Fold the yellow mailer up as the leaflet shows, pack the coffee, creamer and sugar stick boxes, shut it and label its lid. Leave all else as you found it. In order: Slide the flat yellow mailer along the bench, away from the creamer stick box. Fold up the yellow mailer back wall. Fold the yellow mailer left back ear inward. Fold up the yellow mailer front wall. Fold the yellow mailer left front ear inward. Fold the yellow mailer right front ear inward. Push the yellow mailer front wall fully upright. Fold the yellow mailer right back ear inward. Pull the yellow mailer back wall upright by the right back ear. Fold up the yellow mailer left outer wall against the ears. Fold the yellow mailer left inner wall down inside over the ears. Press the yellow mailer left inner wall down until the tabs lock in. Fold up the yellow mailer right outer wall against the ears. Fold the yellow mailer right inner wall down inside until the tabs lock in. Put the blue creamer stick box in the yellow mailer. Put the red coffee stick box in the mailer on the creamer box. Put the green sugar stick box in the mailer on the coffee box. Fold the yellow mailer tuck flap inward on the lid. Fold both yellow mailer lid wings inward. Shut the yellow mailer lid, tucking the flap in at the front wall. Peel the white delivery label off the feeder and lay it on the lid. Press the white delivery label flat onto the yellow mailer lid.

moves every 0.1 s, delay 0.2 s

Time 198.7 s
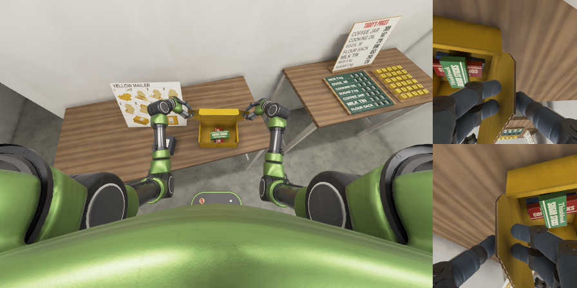C566 R543680382444580522477512403008t500488646i512514647m488512647e557652268 L460680384556581519483489598009t500515645i512488647m488488647e441651271 E500566

Rt500500499i500495500 Lt500499500i500502500m500501500
Rt500503499m500496499 Lt500489494i500507496m500509495
Rt500514494i500491496m500487495 Lt500478488i500515492m500518491
Rt500525487i500484491m500479490 Lt500472482i500520488m500524486
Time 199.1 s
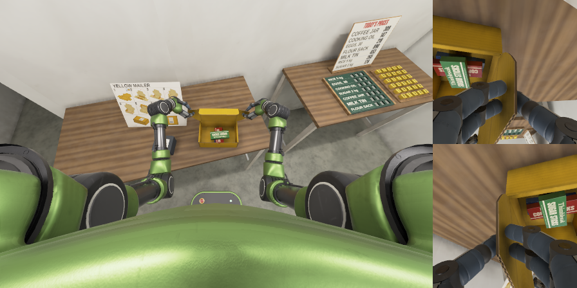C566 R543680382444580523477512403002t500490646i512508647m488511648e557652269 L460680384556581519483489598003t500512646i512494647m488491648e441652271 E500566

Rt500530481i500479487m500475486 Lt500475485i500518490
R500499497500502500500t500528482 L500498498500498500500
R498500491501513502500i500479488m500475487 L501500491501487499500i500518490m500523488
R496502485501525503500 L503501484501475497500
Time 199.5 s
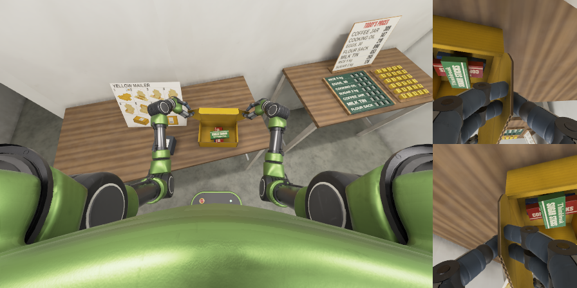C566 R543680382444580522478511403000t500493645i512506646m488509647e557652268 L460680384556581519483489598000t500509644i512496645m488493646e441652271 E500566

R494502479501533504500 L505502478502467495500
R492502477501536505500 L507501476502464494500
R489502479501537506500 L510501478501463494500
R486502482499537507500 L512501481500462494500
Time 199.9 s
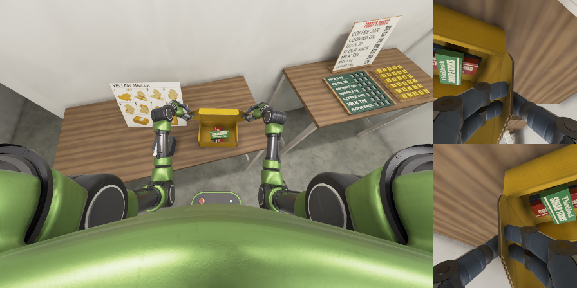C566 R542681379449579535456511411000t500494645i512506646m488509647e555654258 L461681380552579531461490591000t500509644i512496645m488493646e443653261 E500566

R484501485498536508500 L515501484498463492500
R482501486497536510500 L517501485497463491500
R481501487499536511500 L519501486498463489500
R479503487501536512500 L521502486501463487500
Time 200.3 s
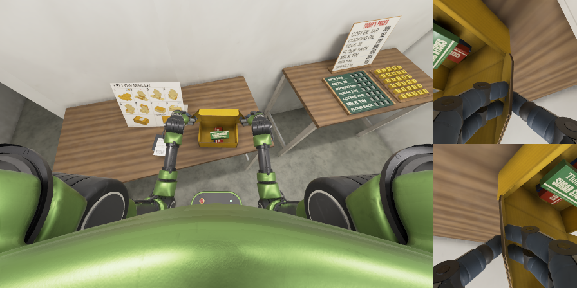C565 R539682373462576553422505437000t500494645i512507646m488507647e554654248 L464681375540576552425494566000t500509644i512496645m488493646e444654250 E500566

R478506485505535513500 L521504485505465486500
R478509484510532514500i500476487 L521508483510467486500
R482516480516525513500 L518515480516473487500i500520489m500521488
R487523477523518510500 L513522477522481489500
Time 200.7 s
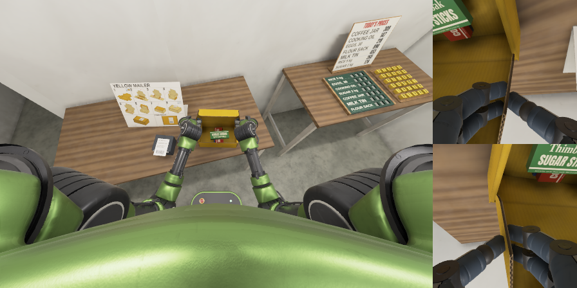C565 R533682369478571567403493475000t500494644i512508646m488507647e555654246 L470683370525571566405507529000t500508643i512496645m488494646e443654248 E500566

R493532474529510506500 L507530474529489493500
R497539474533504502500 L503537474533496497500
R500546477532500500500t500525484i500475486 L500544476533500499500
R501548481527498499500t500519489i500481490m500482491 L498545481528502500500t500482491i500517491m500515492
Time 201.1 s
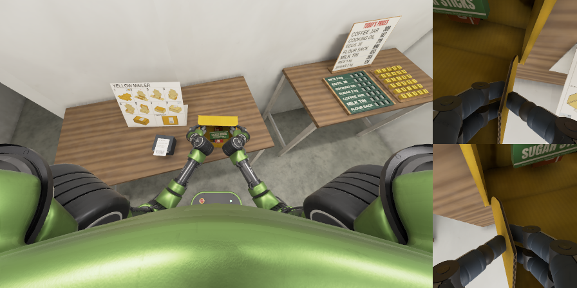C565 R528688363489550586401484497000t500495644i512508646m488507647e560654240 L474689364513551585401516505000t500508643i512495645m488495646e439654242 E500566

R501536488517497499500t500507497i500493497m500493497 L499533488518503500500t500494497i500506497m500505497
R500521495t500499500i500501500m500501500 Lt500501500i500499500m500499500
Rt500498500i500502500m500502500 L500505498t500502500i500498500m500498500
Rt500497500i500503500m500503500 Lt500503500i500497500m500497501
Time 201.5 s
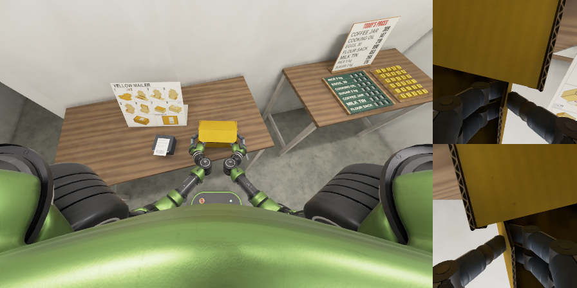C565 R529701357489518598401486492000t500494644i512508647m488508647e563653237 L474702358513519597401513511000t500509643i512494646m488494646e436654240 E500566

Rt500497500i500504500m500504500 Lt500503499i500496499m500496500
R500500499t500493500i500506500m500506500 Lt500506500i500493500m500493500
Rt500492501 Lt500507501m500493500
Rt500492501 Lt500507502i500495501
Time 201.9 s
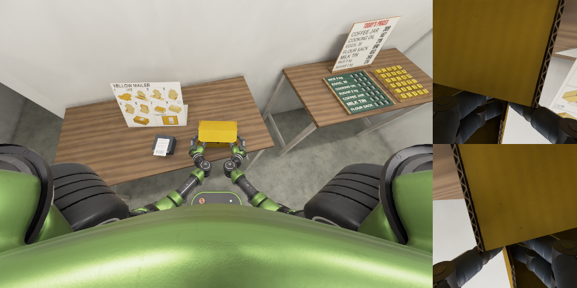C565 R529703356488517598401487490004t500490645i512511647m488511647e563653237 L474703357514517597402513512004t500513644i512491646m488491646e436654239 E500566

Rt500494501 Lt500505502i500497501m500497501
R500499497t500498500 L500498497t500501502
R501494487t500501500 L498494487t500497500
R503489475t500503500 L496489475t500496500
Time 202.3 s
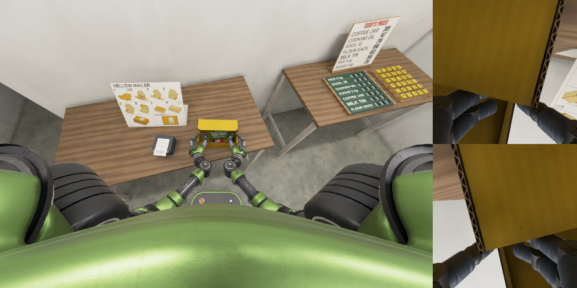C565 R529703356488517598401487490018t500481646i512516647m488516647e563653237 L474703357514517597402513512018t500521645i512485646m488485646e436654239 E500566

R504484466 L495485466
R504484464 L495483465
R503488475 L497488475
R502494487 L498494487
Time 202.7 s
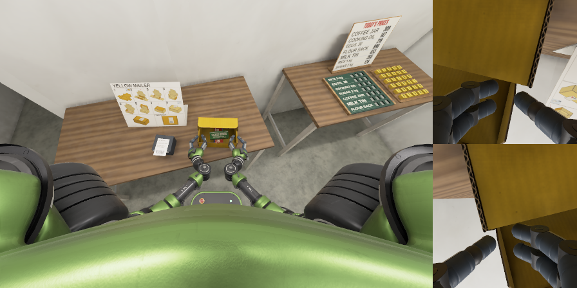C565 R529701350488517598401487491016t500482646i512516647m488516647e568652233 L473701350514518597402513512016t500518646i512485647m488484647e431652234 E500566

hold
hold
hold
hold
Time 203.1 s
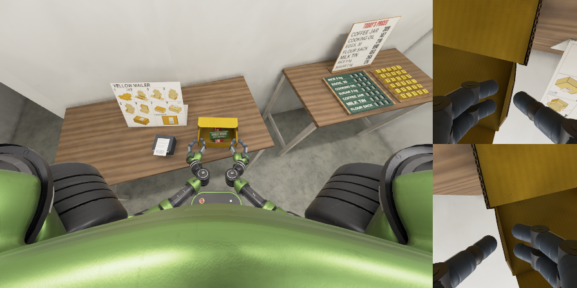C565 R530698344488517598401487491016t500483646i512516647m488516647e573650230 L472698345514517597402513512016t500518646i512485647m488484647e426651232 E500566

hold
hold
R499500500
hold
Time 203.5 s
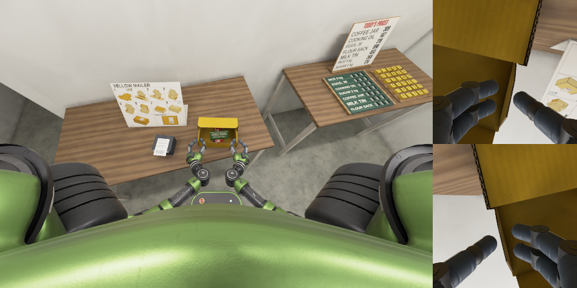C565 R530698344488517598401487491016t500483646i512516647m488516647e573650230 L472698344514517597402513512016t500518646i512485647m488484647e426651231 E500566

hold
hold
R502486494491499498500t500496500i500504500m500504500 L487489505486498489500t500503500i500496500m500496500
R505473489482497496500t500488500i500512500m500512500 L475477509471496478500t500506500i500492500m500493500
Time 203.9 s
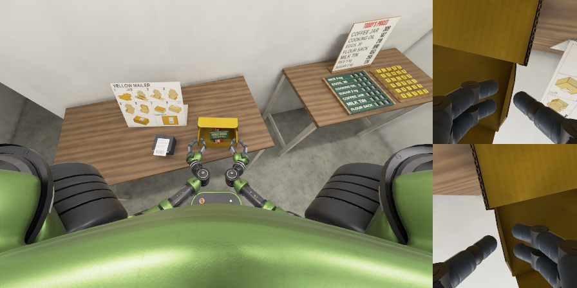C565 R530698344488517598401487491016t500483646i512516647m488516647e572651230 L472698344514517597402513512016t500518646i512485647m488484647e426651231 E500566

R506462484475495494500t500480500i500520500m500520500 L467466512462495470500i500493500
R506460482474495494500t500482500i500518500m500518500 L468463512461496468500
R505459482473494494500 L469463514460497467500
R506460483472494494500 L469463516459498465500
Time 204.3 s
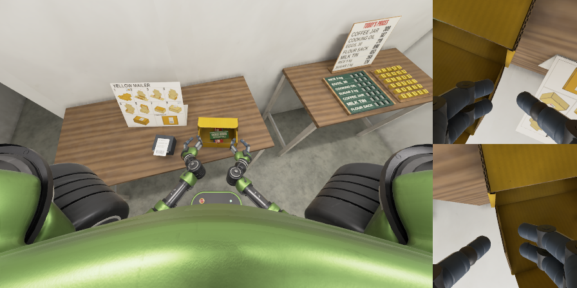C565 R531691341487534593401489490036t500473646i512526647m488526647e576648224 L465693347515540591406534501026t500522646i512479647m488479647e428650224 E500566

R503459490477492491500 L480471528469492463500
R499460499486489487500 L495483543483482462500
R495461509496485483500 L506495555492470462500
R493461514502483481500 L509501559495462462500
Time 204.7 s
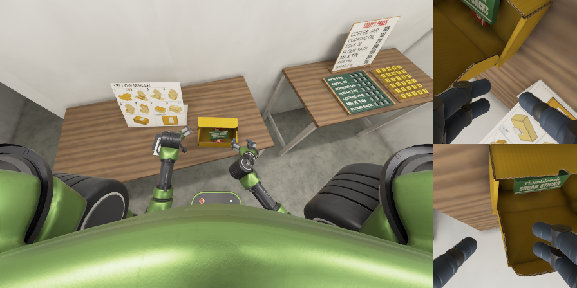C565 R533678335485562577401493486058t500461646i512537647m488537647e575647221 L454681353533566568428564474029t500524646i512477647m488477647e442653236 E500566

R493461517506482481500 L508503556494459463500
R493461517507482481500 L506505552491458464500
R491470518503483483500 L504506547488458465500
R488483519497485486500 L503508542485458465500
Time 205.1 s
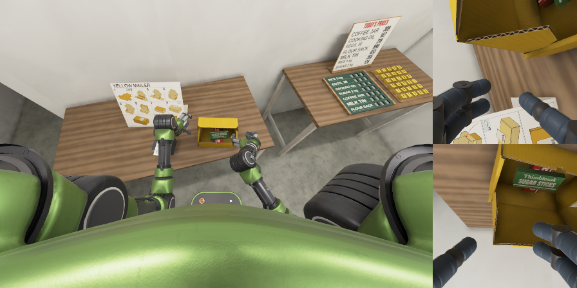C565 R531665339484567573406512468059t500461646i512537647m488537647e572649224 L457680372532556576478583449029t500524646i512477647m488477647e444654254 E500566

R483499520489487490500 L503509537481459466500
R478511520482488492500 L504509532478460466500
R474515520477486494500 L506508526475462466500
R472514519476484494500 L508507521473464467500
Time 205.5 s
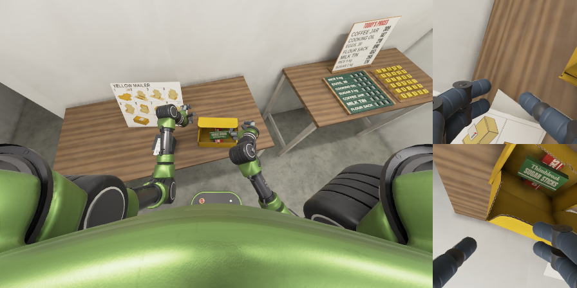C565 R527658346483571568417527451059t500461646i512537647m488537647e566652231 L458683388516559579540569440029t500524646i512477647m488477647e443652269 E500566

R478509514481487496500 L507505513478473475500
R488504507 L505502506487485486500
R496500501496497499500
R500499498
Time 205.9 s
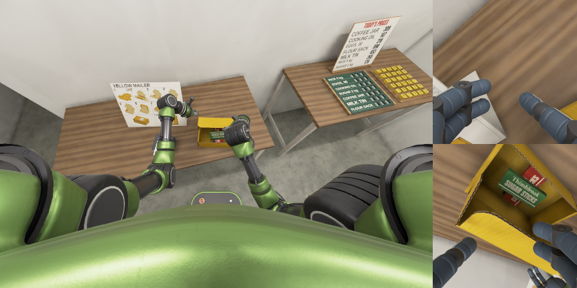C566 R518663351479587544429517432059t500461646i512537647m488537647e555654247 L460686396511576564583529452029t500524646i512477647m488477647e443648282 E500566

hold
hold
hold
hold
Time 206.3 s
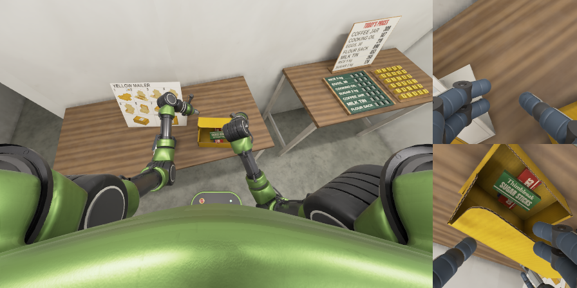C565 R517663352479589540431515429059t500461646i512537647m488537647e554654249 L461687396511578562586523455029t500524646i512477647m488477647e442648284 E500566

R500499500 L499500500
L499500500
R501499499
hold
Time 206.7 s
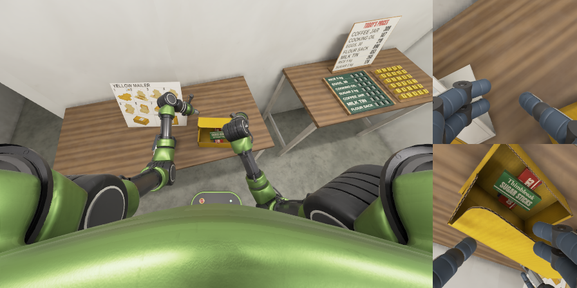C566 R517664352479589540431515429059t500461646i512537647m488537647e554654249 L460687396511578562586523455029t500524646i512477647m488477647e442648283 E500566

hold
R500500499
hold
R497500501498498500500 L502499500497496497500
R489499507492491498500 L508499503487487487500
R481497514487484497500 L514498505476477478500
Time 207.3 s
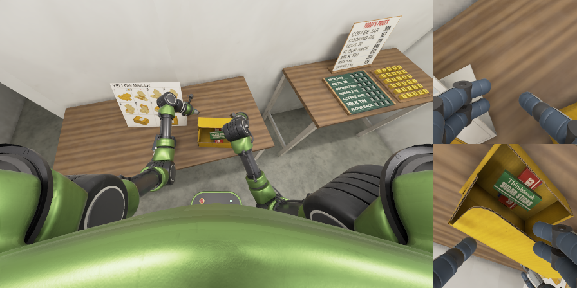C566 R517664352479589540431515429059t500461646i512537647m488537647e554654249 L460687396511578562586523455029t500524646i512477647m488477647e442648284 E500566

R477494520485478495500 L520494506467472472500
R477490522486475495500 L524491504463472470500
R478486521488474495500 L528486502463475471500
R481481520490473495500 L533489500467480474500
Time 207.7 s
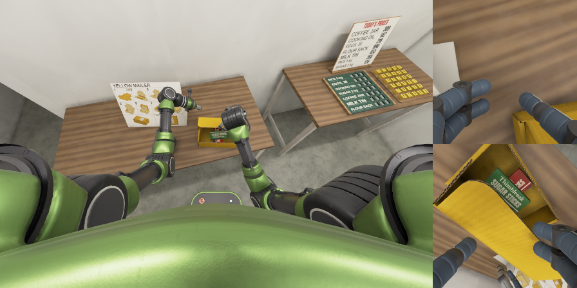C566 R511663357477595522446507416059t500461646i512537647m488537647e549654260 L465687398519589541597490478029t500524646i512477647m488477647e442644291 E500566

R484478519492473494500 L542505501479487483500
R487480518494475495500 L551523503490494492500
R492496513497483496500 L556535505
R497513507500492498500 L557539507
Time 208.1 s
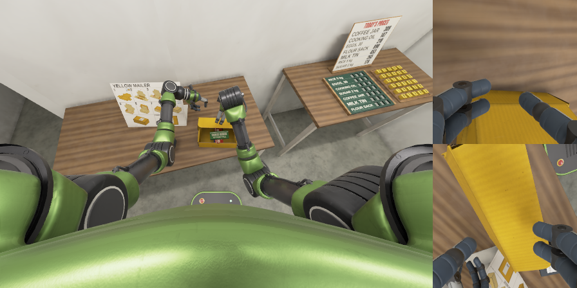C566 R504657363479598503475498403059t500461646i512537647m488537647e542649276 L478686398537591516592461508029t500524646i512477647m488477647e442638301 E500566

R500525502 L557540507
R500529498502500499500 L554538505
R500531491 L541532499
R499532485 L528525494
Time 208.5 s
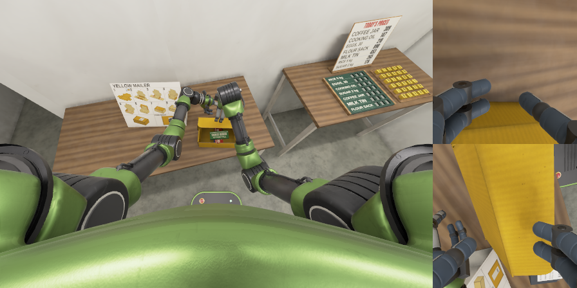C566 R503661366482598500486498401059t500461646i512537647m488537647e540648280 L497699401538591514591460509029t500524646i512477647m488477647e449634306 E500566

R499532479 L519521490
R498532478502500500500i500501500 L515518489
R498533480505500500500 L512515487
R499535486510500500500 L508511488
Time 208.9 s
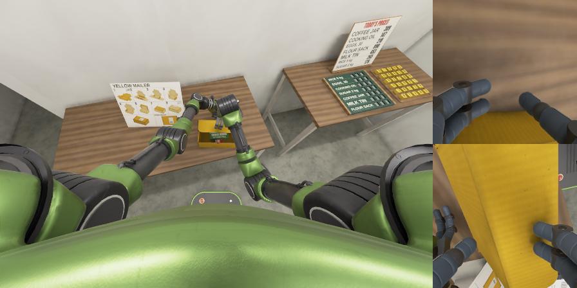C566 R502672362483599501486499401059t500461646i512538647m488537647e543650273 L508709400538591515592461509029t500524646i512477647m488477647e455629312 E500566

R500535494515500499500 L504506491
R500534503516500499500 L501502495
R501530515506500500500
R501528519
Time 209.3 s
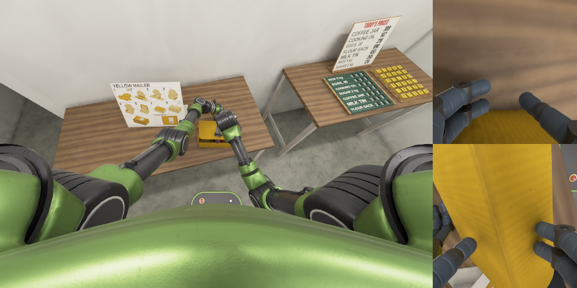C566 R502684358484598513486510402060t500461646i512540647m488538647e547653261 L510713397538591515592461509029t500524646i512477647m488477647e457629311 E500566

R500526509506500500500m500499500
R500525493514500499500t500499500m500499500
R499518482512500499500m500497500
R499510480505500500500t500499500
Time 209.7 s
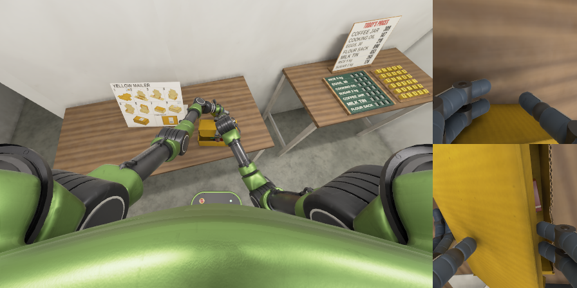C566 R502694362484597519486516402062t500461646i512540647m488541647e548653260 L510713396538591515592461508029t500524646i512477647m488477647e457629311 E500566

R499506483497500500500t500500499m500499500
R498505485494500500500t500509499i500496499m500496499 L500498500
R498505489492500500500m500497499 L499495503
R499504492492500501500m500497500 L498491505
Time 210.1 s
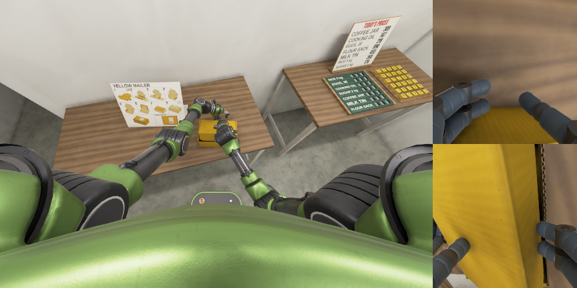C565 R502697357484596524486522404071t500453645i512541647m488541647e552654252 L510713397538591515592461508029t500524646i512477647m488477647e457630311 E500566

R500504494491500501500t500509500 L497489506
R500504495490500501500t500506500i500498500m500498500 L494487506
R499504495490500500500t500501500i500499500m500499500 L488482505
R499505495489501500500t500498500i500501500m500501500 L480476504
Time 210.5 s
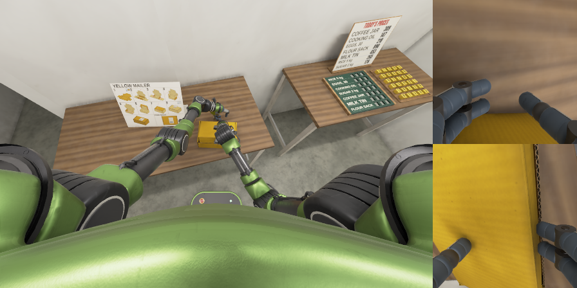C566 R502699354483597516486514402067t500456645i512540646m488541647e552654253 L510710398538591515591461509029t500524646i512477647m488477647e457629311 E500566

R500507496488501500500 L470470503
R500509497486500501500 L463465502
R500511498484500501500i500501500 L459462502
R500511498485500501500t500501500 L462465502
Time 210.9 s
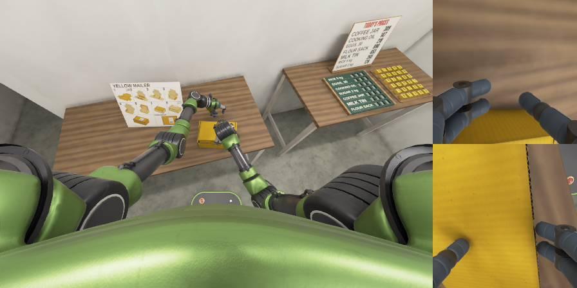C566 R501700353483598505485502401070t500453645i512540646m488541647e550654257 L502702400538591515591461508029t500524646i512477647m488477647e453632309 E500566

R500507499489500501500t500502500 L474477501
Rt500503500
L497496499
hold
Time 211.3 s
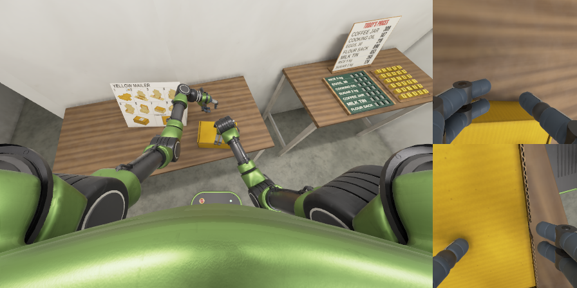C566 R501703353482598491486488402071t500453645i512540646m488542647e547653263 L491692401538591515591460508029t500524646i512477647m488477647e448635305 E500566

Rt500503501
hold
hold
R500504497498500500500t500504501
L501499499
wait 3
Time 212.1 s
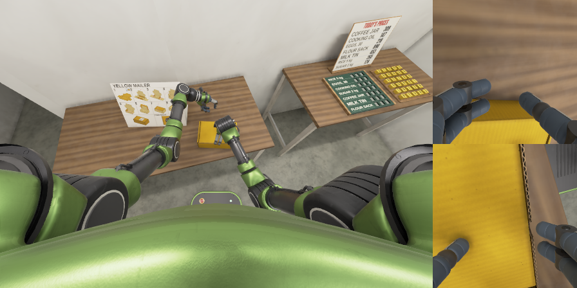C566 R501702353482598491485489402070t500453645i512540646m488542647e547653263 L491691401538591515592461508029t500524646i512477647m488477647e448635306 E500566

R500494497 L477499497509503505500
R501484497t500507501i500496501m500496500 L453499494519507510500
R504476497499503500500t500513500i500488500m500488500 L436497489525509514500
R508474497500506500500t500512500i500488500m500488500 L432493485527510516500
R518480495502514500500t500512500i500488500m500488500 L433490480527511517500
